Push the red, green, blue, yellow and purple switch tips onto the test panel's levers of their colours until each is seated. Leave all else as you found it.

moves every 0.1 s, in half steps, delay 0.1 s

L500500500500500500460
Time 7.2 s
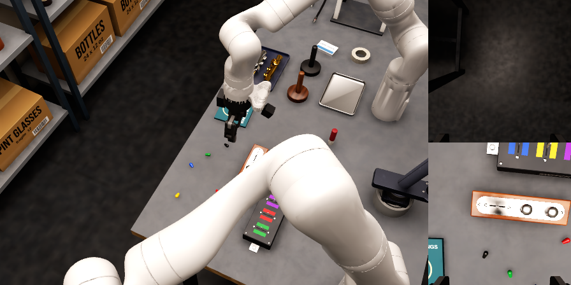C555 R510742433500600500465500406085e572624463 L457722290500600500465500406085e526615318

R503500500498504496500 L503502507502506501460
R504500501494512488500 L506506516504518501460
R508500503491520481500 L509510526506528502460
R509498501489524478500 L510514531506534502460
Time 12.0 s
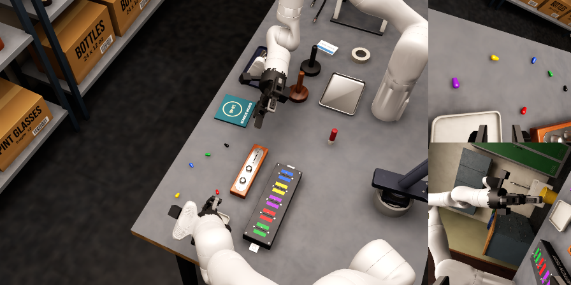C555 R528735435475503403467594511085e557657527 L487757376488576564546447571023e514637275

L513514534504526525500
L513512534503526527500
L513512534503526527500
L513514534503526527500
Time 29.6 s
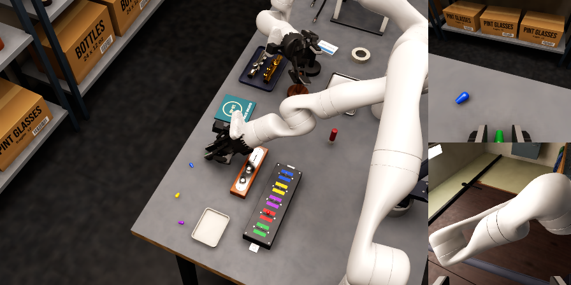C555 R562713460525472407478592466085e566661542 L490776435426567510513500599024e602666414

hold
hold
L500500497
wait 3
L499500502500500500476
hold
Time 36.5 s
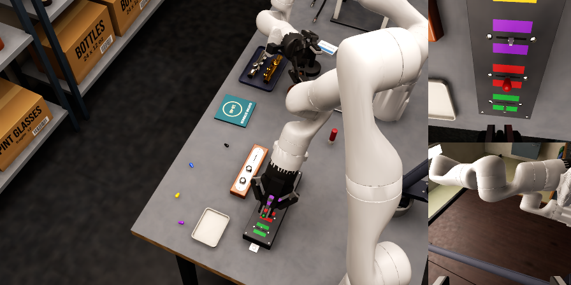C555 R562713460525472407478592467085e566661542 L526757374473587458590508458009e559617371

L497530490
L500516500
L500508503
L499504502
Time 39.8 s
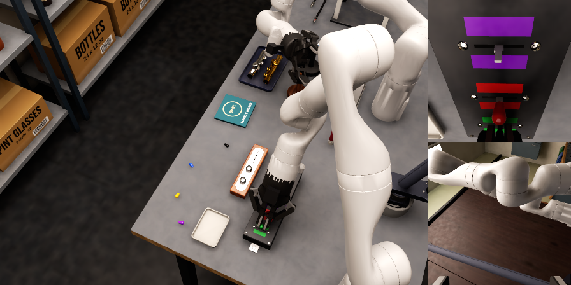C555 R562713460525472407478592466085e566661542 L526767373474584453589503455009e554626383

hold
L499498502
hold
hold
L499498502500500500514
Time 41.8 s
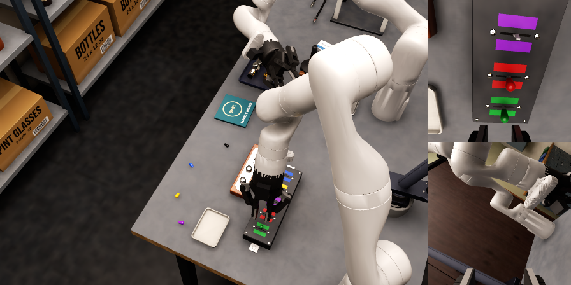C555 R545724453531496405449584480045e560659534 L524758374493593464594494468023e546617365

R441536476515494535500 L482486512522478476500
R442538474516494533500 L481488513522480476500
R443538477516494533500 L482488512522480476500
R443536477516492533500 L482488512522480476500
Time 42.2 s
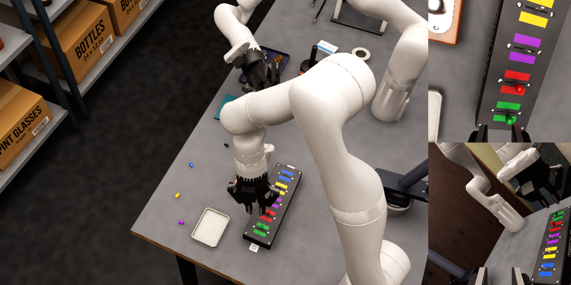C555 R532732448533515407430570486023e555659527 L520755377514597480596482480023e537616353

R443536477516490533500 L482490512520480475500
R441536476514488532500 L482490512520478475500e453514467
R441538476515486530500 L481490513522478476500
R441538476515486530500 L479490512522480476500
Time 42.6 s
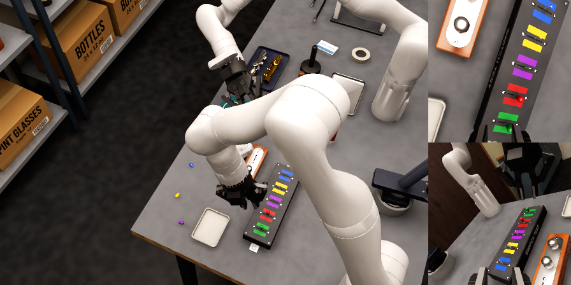C555 R519740443535534412415551486023e549660519 L516752380532595498594468490023e528617344

R442536479514484532500 L481490513523480474500
R442538479515484530500e473510444 L481490513522480476500
R441536476515484530500 L481490513522480476500
R443536477515482528500 L481488513522480476500
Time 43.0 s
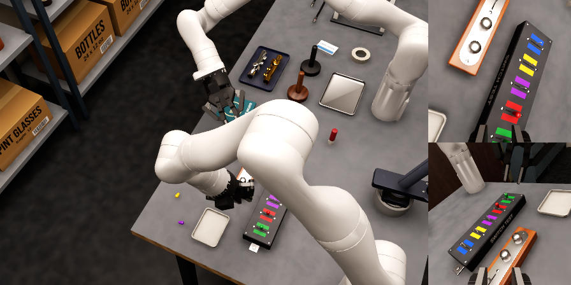C555 R506749438535551422408532480023e543664508 L512749383546587519588453498023e517622336

R442538479515480528500 L479488512522480476500
R443536477515478528500 L481488513522480476500
R441534476516478526500 L482488512522480476500
R443536477516478526500 L481488513522480476500
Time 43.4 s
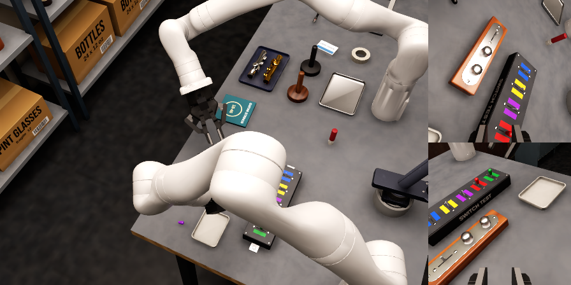C555 R493757433534566433407515467023e537670495 L508746386556573539579439501023e507629327

R444536478516476523500 L479490512522480476500
R446534479514478522500 L480490511521480478500
R455532481512480518500 L480488511521480478500
R462526485511484515500 L482486512521482478500
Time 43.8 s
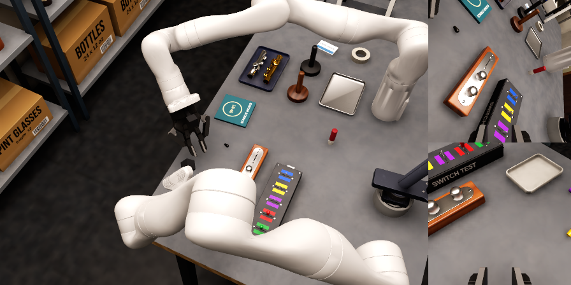C555 R481764428532579447412503452023e531682481 L503743388559555558567426502023e498637318

R477516491509490509500 L482488512521482478500
R491506496 L481488513521480478500
L479488512521480478500
L479486512523480477500
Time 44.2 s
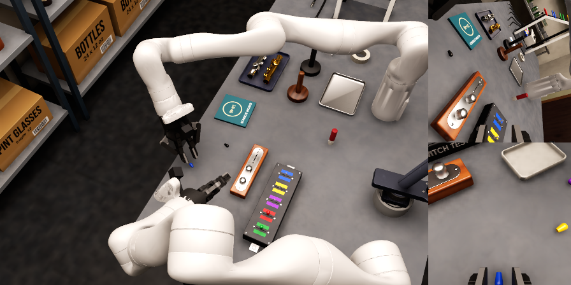C555 R475768426530584455416500445023e529693473 L499740391558535574554416499023e491647309

L478488511523480477500
L479488509521480478500
L481488509518482481500e482544473
L484490508514484483500
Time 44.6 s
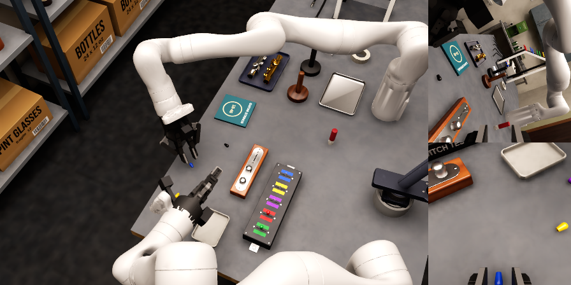C555 R475768426530584455416500445023e529693473 L494737394550513586540409491023e485659300

L491494506511490488500
hold
hold
R500514500499498502500 L500500500500500500540
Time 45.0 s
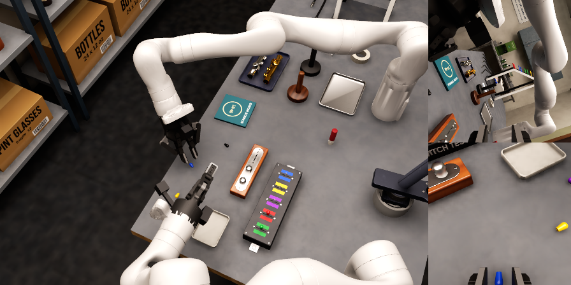C555 R475768426530584455416500445023e529693473 L492736395544502590533406486023e483665297

R502530501 L500500500500500500540
R502536501 L500500500500500500540
R500528500 L500500500500500500540
R498516499 L500500500500500500540
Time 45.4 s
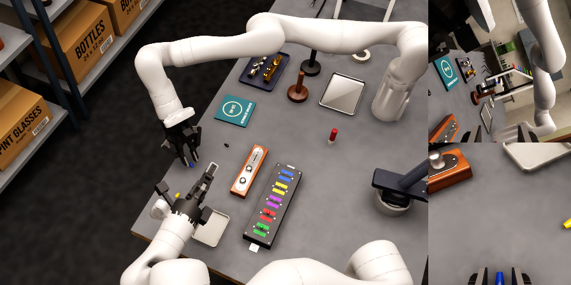C555 R476773426530584455417500444023e529694473 L492736395544502590533406486044e483665297

R500510500 L500500500500500500520
R500506500
hold
hold
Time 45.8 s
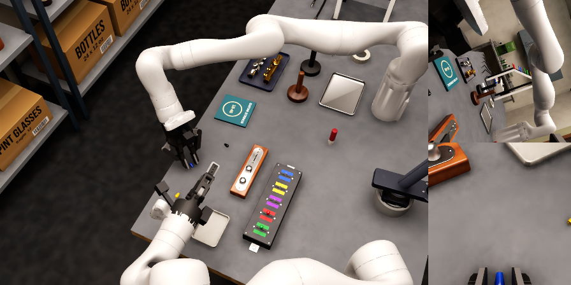C555 R476776426530584454417500445023e528695474 L492736395544502590533406486085e483665297

R500502500500500500477
hold
hold
R498502499
hold
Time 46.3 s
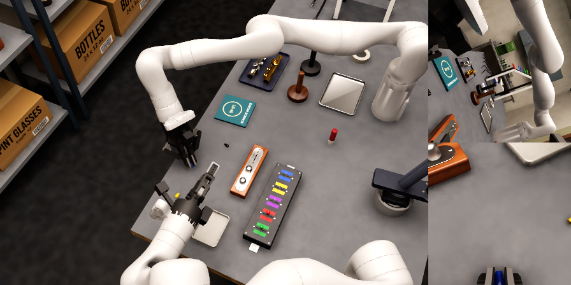C555 R476776426530584455417500445009e528695474 L492736395544502590533406486085e483665297

hold
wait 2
R500490500
R498478499
R497464498497510500500
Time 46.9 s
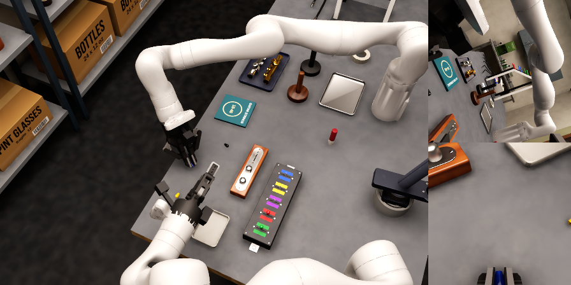C555 R476775426530584455417500444008e528695474 L492736395544502590533406486085e483665297

R498458499496520499500
R499458502494526501500
R500450500493530500500
R500442497491534499500
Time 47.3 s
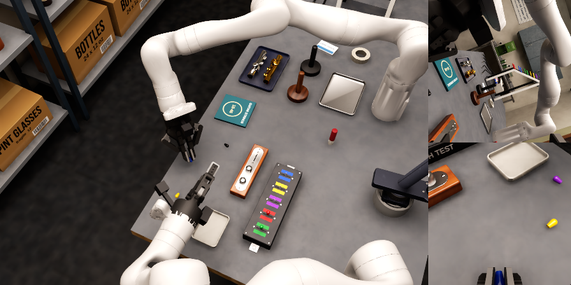C555 R475766426523582448409498458008e531681479 L492736395544502590533406486085e483665297

R501440496492536501500
R503442492492536501500
R506444485492536501500
R507446480493536500500
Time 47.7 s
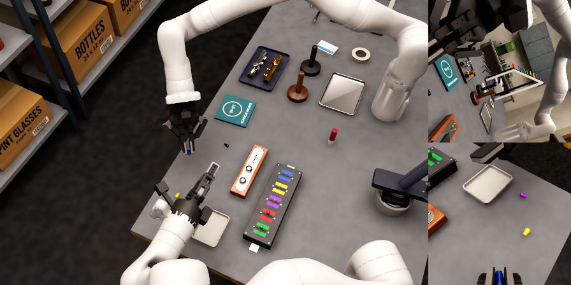C555 R476753424507579439401496484008e539661487 L492736395544502590533406486085e483665297

R510450472491534499500e548426502
R511454466490534500500e548430497
R512460462492536501500e549436496
R515462462493536500500
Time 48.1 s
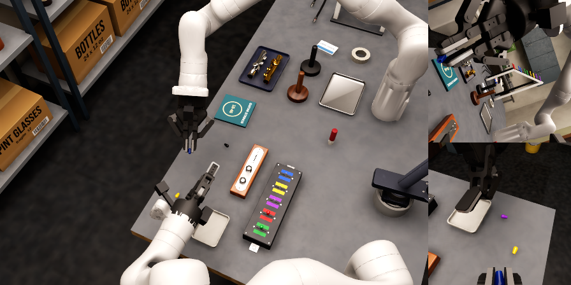C555 R478743417490574434401496511008e550645489 L492736395544502590533406486085e483665297

R514460459493536500500
R511462456492536501500
R505466455492534501500
R499468456493534500500
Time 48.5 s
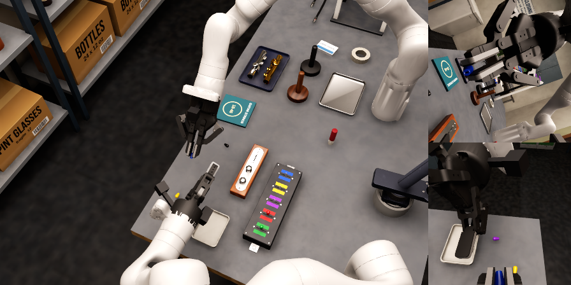C555 R480735408472570435408498538008e560633486 L492736395544502590533406486085e483665297

R493472458494532501500
R486476461494526501500
R482480463497514500500
R480484466
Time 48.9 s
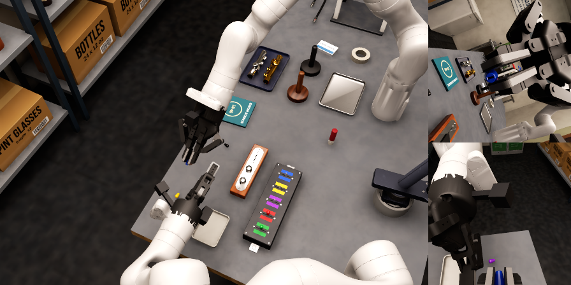C555 R478729399458568439418501557008e566627480 L492736395544502590533406486085e483665297

R487490481
R496500495500500500500
hold
hold
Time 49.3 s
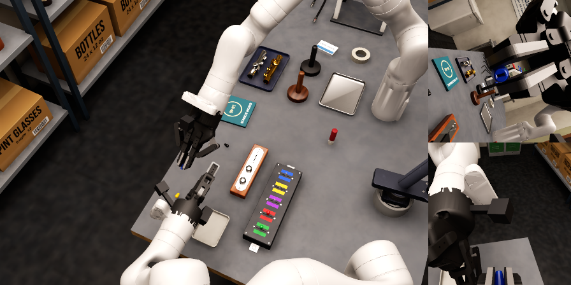C555 R476727396457568440418500558008e566627475 L492736395544502590533406486085e483665297

R511506515
R521512529501502498500
R524514532502508490500
R527514524505512479500e528480454
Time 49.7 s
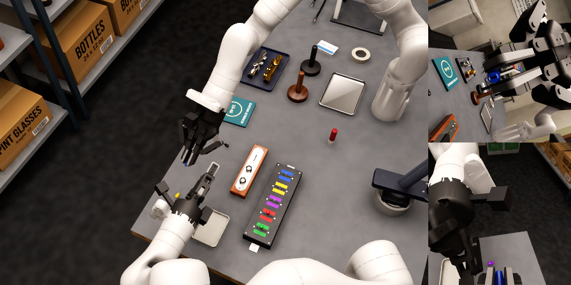C555 R479729400457568441419501559008e566627478 L492736395544502590533406486085e483665297

R529516521506516475500e532480434
R529514518507518473500e528484439
R531514515508518474500
R535516513510516472500
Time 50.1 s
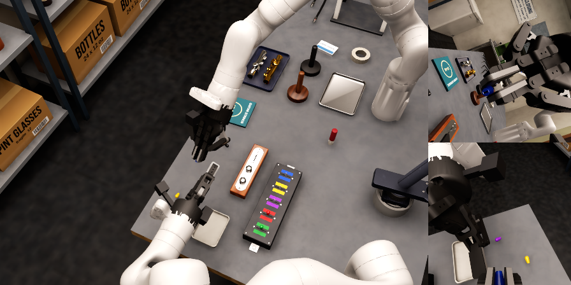C555 R485732404465578448429513569008e572623468 L492736395544502590533406486085e483665297

R538518512510518472500
R538518509509520470500
R540518506509520470500
R541520507510520468500
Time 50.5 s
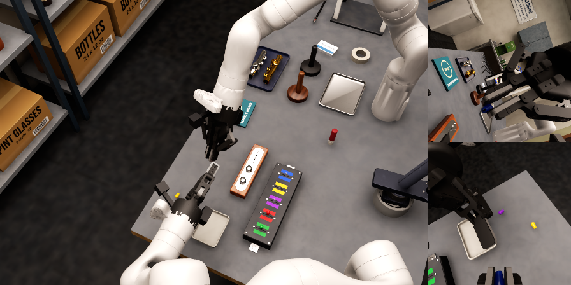C555 R493736407476587457443523579008e576622459 L492736395544502590533406486085e483665297

R543520505509520470500
R543520505507520469500
R543522505509518467500
R543518505510518468500
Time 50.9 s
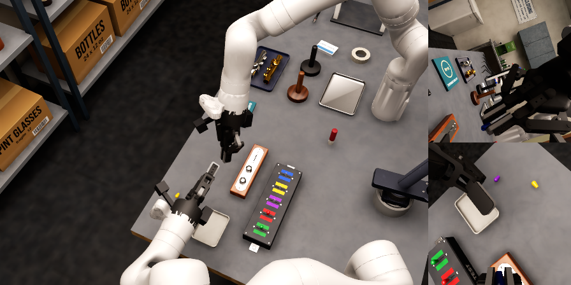C555 R503740408491593465462529588008e576624451 L492736395544502590533406486085e483665297

R541518504509520470500
R541520504507520469500
R541518507507520469500
R543518505507520469500
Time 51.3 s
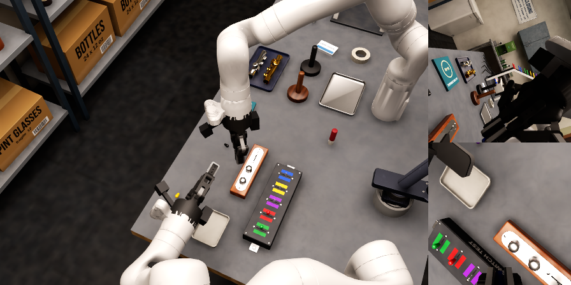C555 R512744410509595471484530594008e573628446 L492736395544502590533406486085e483665297

R542518503507518469500
R544518504507518469500
R543518505507520469500
R540518506507520469500
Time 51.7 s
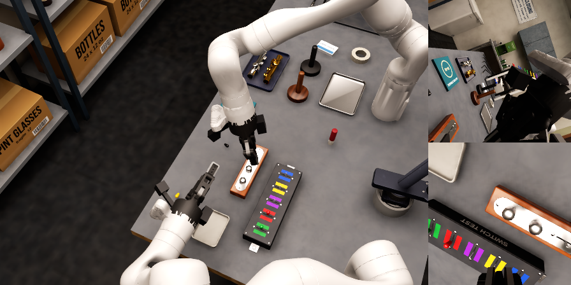C555 R522748410527593474505525597008e568633443 L492736395544502590533406486085e483665297

R541518504507520469500e473532486
R541516504507520469500
R542518503507520469500
R541520507507520469500
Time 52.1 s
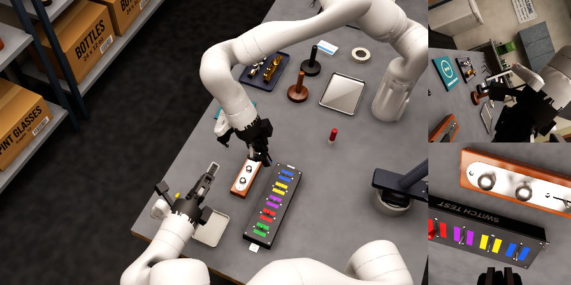C555 R531752411544586474525516595008e562639441 L492736395544502590533406486085e483665297

R540520506507520469500
R537524504507520469500
R532528503506520470500
R525530503507518473500
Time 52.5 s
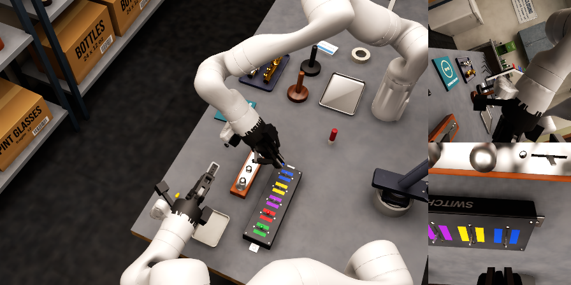C555 R539757413559576471542502591008e555647440 L492736395544502590533406486085e483665297

R516530502507514476500
R507526500503508485500
R502520501
R500512500
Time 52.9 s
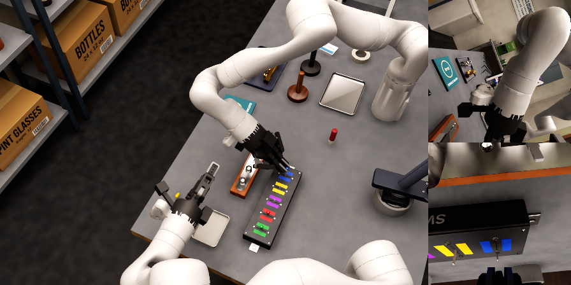C555 R542762413566567468549492587008e549656441 L492736395544502590533406486085e483665297

hold
R500502500
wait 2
R501504498500502500500
R501506498
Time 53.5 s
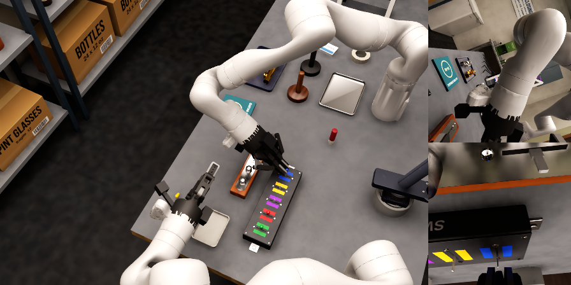C555 R542764413566568468549493587008e548657441 L492736395544502590533406486085e483665297

R501508498500502500500
R500506500
R500506500
R500506500
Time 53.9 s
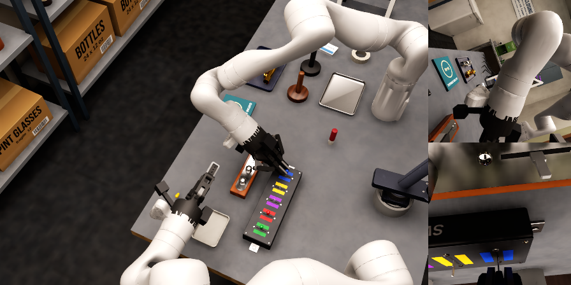C555 R543765413566568467551493586008e548658441 L492736395544502590533406486085e483665297

hold
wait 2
R500506500
R502508501
R502512501
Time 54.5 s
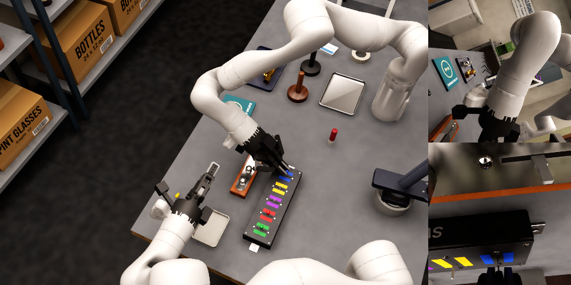C555 R543766413566567467551493586008e547658441 L492736395544502590533406486085e483665297

R502514501
R503518502
R503518502
R503518502
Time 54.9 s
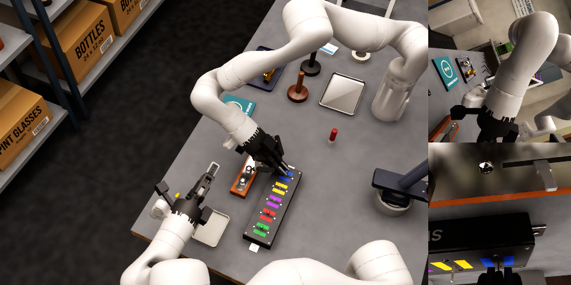C555 R543767413566567466551493586008e547659441 L492736395544502590533406486085e483665297

R503514502
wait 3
R502510501
R502506501
R500504500
R500502500
R500500500
R500498500
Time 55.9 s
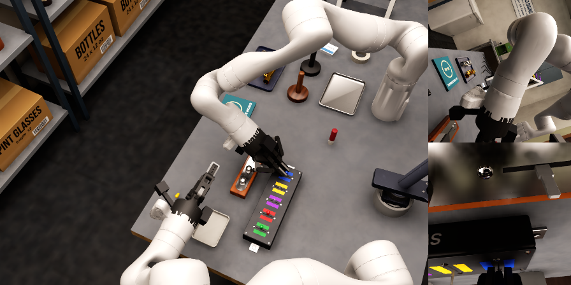C555 R543767413566567467551493586008e547659441 L492736395544502590533406486085e483665297

hold
hold
R500498500500500500514
hold
hold
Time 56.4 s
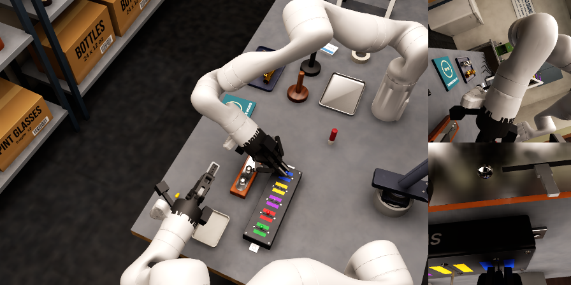C555 R543767413566568467551493586008e547659441 L492736395544502590533406486085e483665297

hold
hold
hold
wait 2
R498484499 L494510501499502512460
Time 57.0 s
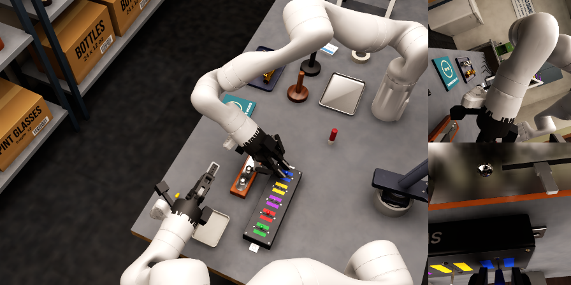C555 R543767413566568467551493586022e547659441 L492736395544502590533406486085e483665297

R496464499498502499500e509484501 L486520502500502524460
R481448496490512498500 L479526502503504531460
R466448493483524493500 L475530504502504536460
R451452493478530489500 L475530504502506536463
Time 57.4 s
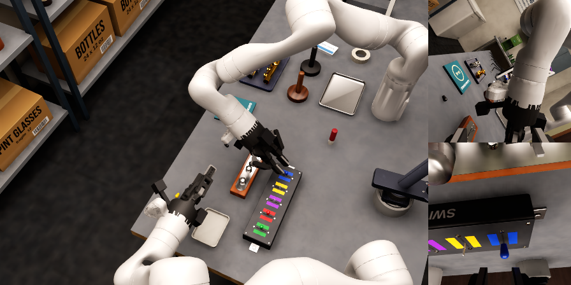C555 R540759412564565460556496583022e548656443 L488741395545510589549414485049e483665298

R446458486475530490500 L475530504502506536500
R442464489477530491500 L475532504501508537500
R439464489478530489500 L475530504501508537500
R439466489476530488500 L475530504502510536500
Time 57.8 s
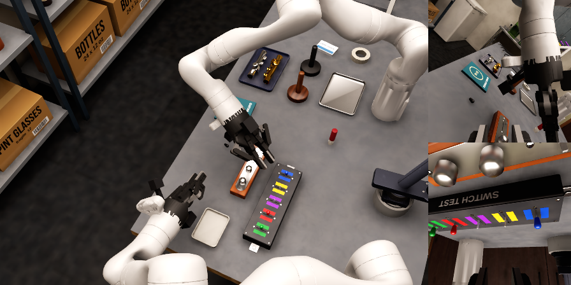C555 R527749409557552436573504568022e543657455 L483747396545521587570432480023e482666299

R439468489475530490500 L473532503502510536500
R438466488477532491500 L476530503502510536500
R439466489477532491500 L474530502502512536500
R438464491477530491500e490516535 L475530504500514534500
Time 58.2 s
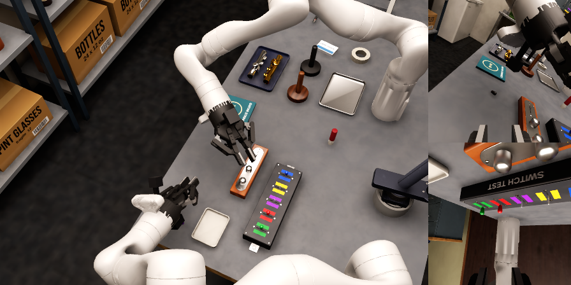C555 R514741407543536417587508549022e539661466 L477754397545532584584454473023e481667301

R436466490477530491500 L475530504500514534500
R438466488477532491500 L473530503501514533500
R438466491475532490500 L474532502501516533500
R438466491475532490500 L477532506501516533500
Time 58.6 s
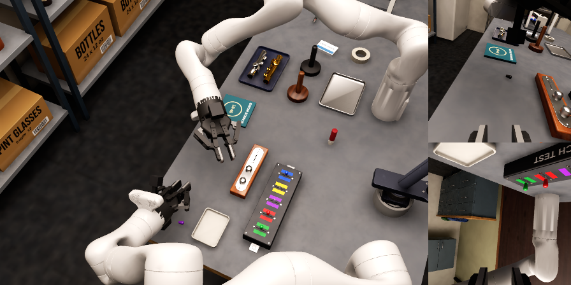C555 R500733405525518405596508527022e537665473 L471761398544542579590477462023e480668305

R438466491477532491500 L475530504501516533500
R436466490477532491500 L479524502500516527500
R438468491478530489500 L482518502499512522500
R450474492481526492500e499504504 L492510501
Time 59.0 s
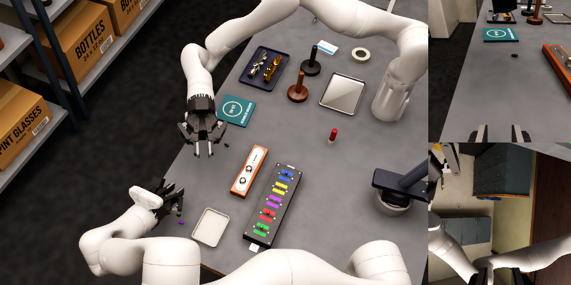C555 R486725403503500400600504503022e536667479 L466767398543551574587498451023e478670308

R461478492486520495500 L497504500
R481490496492512497500 L500500500500500500500
R494498498
hold
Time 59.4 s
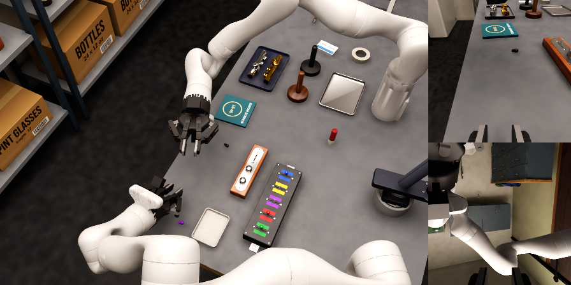C555 R479722401491491401600500491022e536667480 L466768399543553573586500450023e478670309

hold
hold
hold
R500500500500500500540 L500516500499498502500
R500500500500500500540 L502530501499496502500e495512504
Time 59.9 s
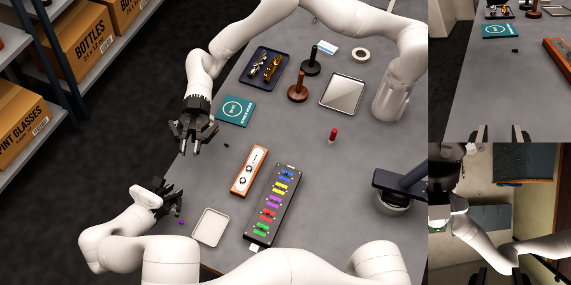C555 R479722401491491401600500491022e536667480 L465768399542553574587500450023e478670309

R500500500500500500540 L502534501
R500500500500500500540 L500528503500498500500
R500500500500500500540 L500520500
R500500500500500500522 L500512500
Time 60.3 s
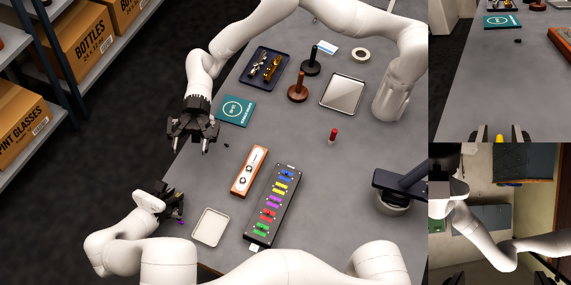C555 R479722401491491401600500491065e536667480 L466775399541553574587500451023e477674309

hold
L498502499
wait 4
L500502500500500500477
hold
hold
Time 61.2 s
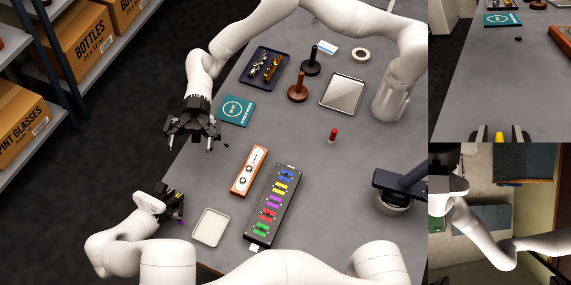C555 R479722401491491401600500491085e536667480 L466776399541553574587500452023e476675309

hold
hold
hold
hold
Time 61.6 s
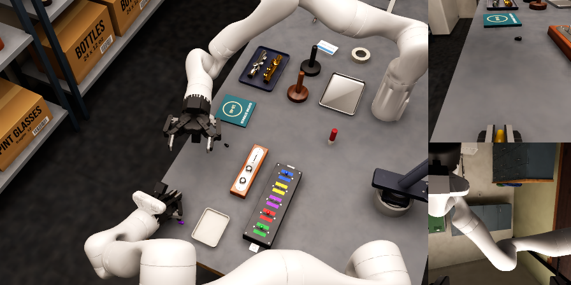C555 R479722401491491401600500491085e536667480 L466776399541553574587500452008e476675309

hold
L499490502
L500474500500498500500
L504438498497488500500
L511414495494476501500
L521402491493472503500
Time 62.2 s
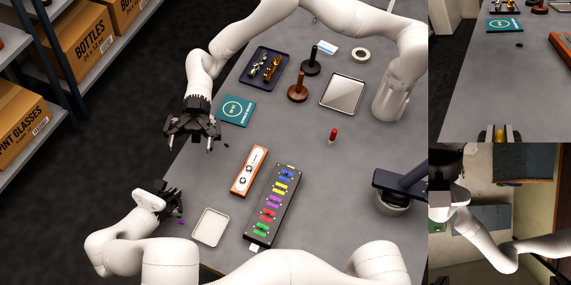C555 R479722401491491401600500491085e536667480 L466769399538553575589499455008e479669308

L533408484493472503500e580380470
L540412482495472504500e589386474
L545414488496474502500
L540426509494476501500
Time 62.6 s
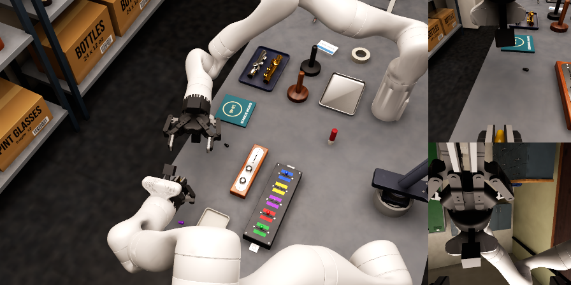C555 R479722401491491401600500491085e536668480 L472749396520558579597500476008e496642301

L529440528494480501500
L520460538497488500500
R500500500 L510478539
L504492525
